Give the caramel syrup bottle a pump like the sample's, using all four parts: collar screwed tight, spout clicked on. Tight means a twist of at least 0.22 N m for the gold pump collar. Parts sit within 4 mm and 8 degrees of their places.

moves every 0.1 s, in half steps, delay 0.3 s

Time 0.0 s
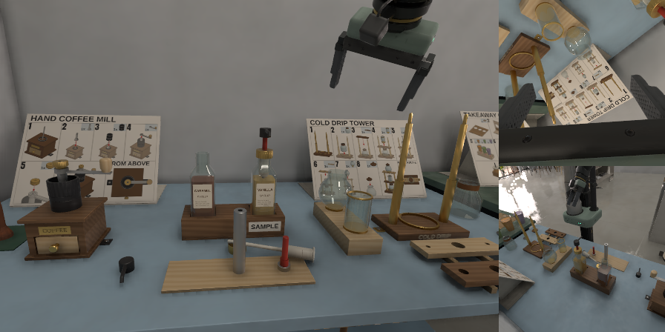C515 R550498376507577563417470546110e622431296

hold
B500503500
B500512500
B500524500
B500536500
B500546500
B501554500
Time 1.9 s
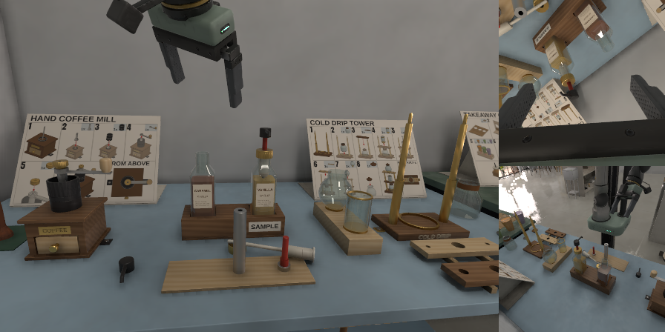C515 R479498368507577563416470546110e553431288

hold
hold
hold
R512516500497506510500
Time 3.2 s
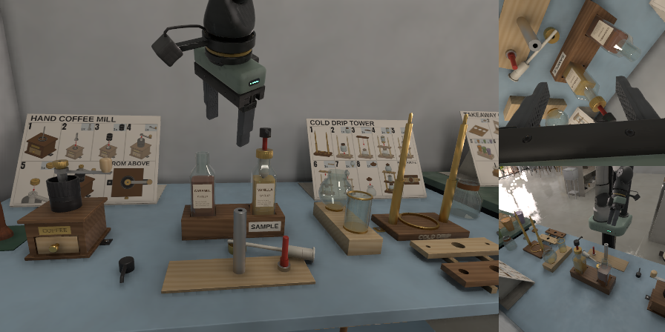C515 R489514369495584554435456562077e557431284

R555564510482520526500
R556564508481518524489
R554560507482518522500
R551556508482518522500
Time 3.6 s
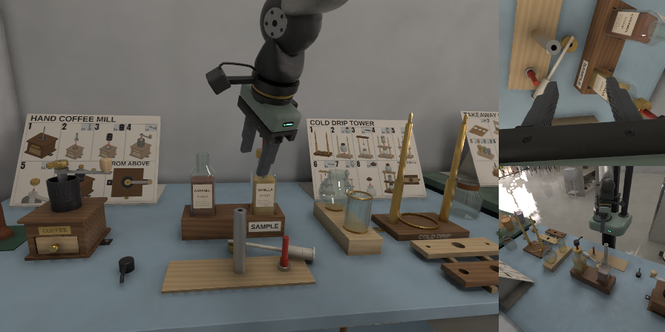C515 R502530372482588543458454578055e559431285

R549554509480518521500
R549556511480518521500
R549556511480518521500
R551556512478520521500
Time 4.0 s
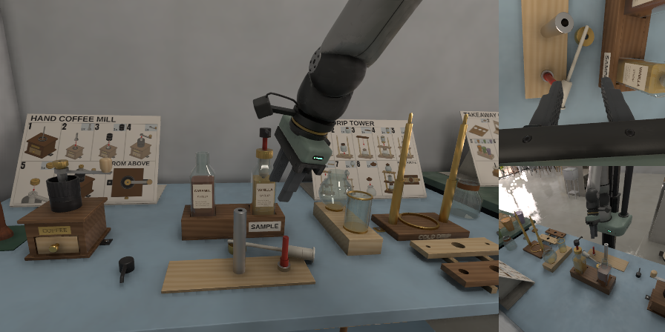C515 R513542373473590535476459588044e556431291

R549556511478520521500
R548556510479518520500
R541554509477518519500
R534552509475520518500e480544591
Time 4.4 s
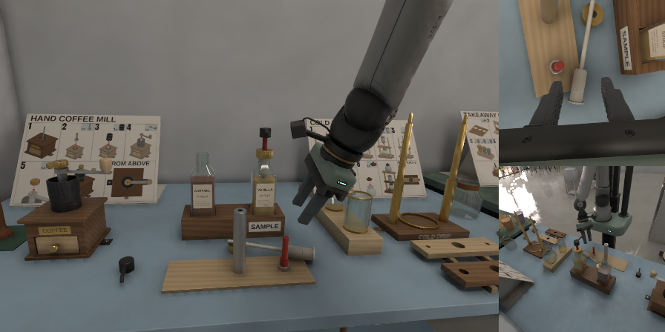C515 R526556376462589524497474596044e547434305

R520548505479516515500
R505540503487510511500
R499524502492504505500
R498510499
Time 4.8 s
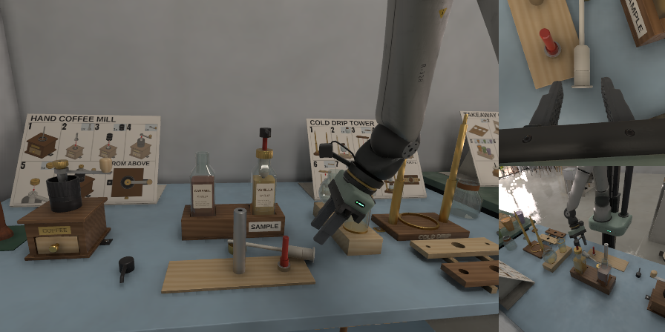C515 R534567378453587515513490599044e542442325

R498502499500500500500
hold
hold
R500502500
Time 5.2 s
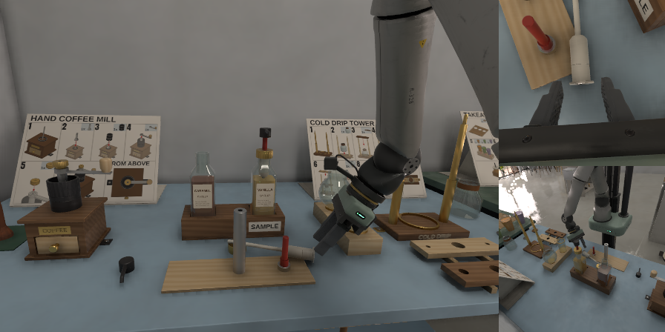C515 R536574379448585510519500598044e541447333

R496516500
R491530499
R490532501
R492528502
R495518501
